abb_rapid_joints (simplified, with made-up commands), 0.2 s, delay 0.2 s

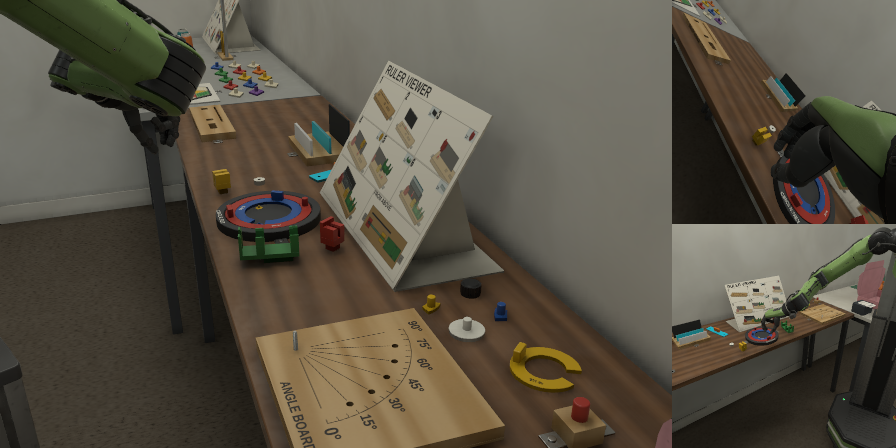R joints -8 51 99 -88 87, 385 -564 151, -1 -23 -97, 19 -96 23, 16, tips 15 31 124, 24 62 125, 6 62 126, -10 40 66. Torso joints 822. Base. Camera -777 -15 548, 70 -58 -42, -65 -76 -2
MoveAbsJ [-8.0,50.8,98.8,-87.6,87.0], v10, fine, tool0;
g_MoveTo 15.8;
Set_thumb [15.1,31.4,124.5];
Set_index [24.2,62.3,125.1];
Set_middle [6.1,62.1,125.7];
Set_ring [-10.3,39.7,65.7];
Set_torso [822.3];
Set_base [0.0,0.0,0.0];

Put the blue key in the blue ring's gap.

MoveAbsJ [-8.0,50.9,98.9,-88.0,87.4], v400, fine, tool0;
g_MoveTo 16.0;
Set_thumb [15.1,31.6,124.5];
Set_index [24.2,61.8,125.0];
Set_middle [6.1,62.2,125.7];
Set_ring [-10.3,39.8,65.6];
Set_base [0.0,0.0,-11.3];
